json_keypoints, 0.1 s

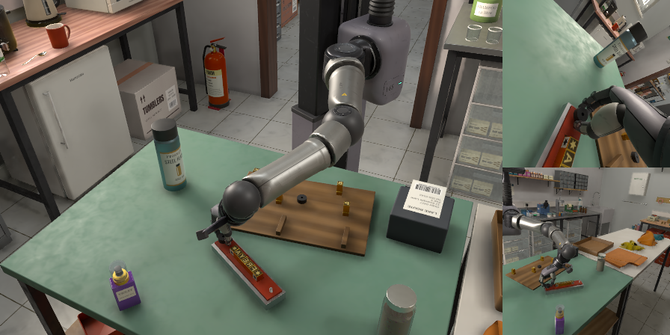R 189 -648 40, 1 0 -100, -97 23 -1, 16, tips 10 25 104, 20 55 105, 5 53 105, -9 36 47. Base. Camera 800 -1007 749, -65 47 -59, 62 79 -5
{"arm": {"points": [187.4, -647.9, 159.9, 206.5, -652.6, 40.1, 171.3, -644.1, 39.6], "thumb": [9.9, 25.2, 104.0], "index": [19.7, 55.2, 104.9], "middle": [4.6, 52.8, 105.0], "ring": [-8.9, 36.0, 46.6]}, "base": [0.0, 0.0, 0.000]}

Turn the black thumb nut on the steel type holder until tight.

{"arm": {"points": [187.5, -649.0, 160.3, 197.3, -654.3, 40.3, 178.9, -643.3, 40.2], "thumb": [14.7, 31.9, 102.1], "index": [18.7, 50.9, 103.9], "middle": [4.6, 48.7, 103.5], "ring": [-8.8, 36.0, 46.5]}}
